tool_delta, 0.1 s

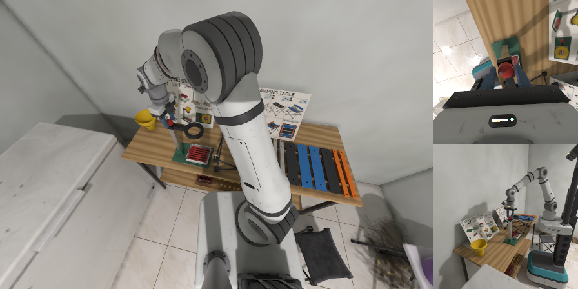R -222 503 464, 0 100 0, 40 0 92, 42. Base. Camera 790, 0 83 55, 100 0 0

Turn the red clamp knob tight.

R500501500500500443500 B500500500
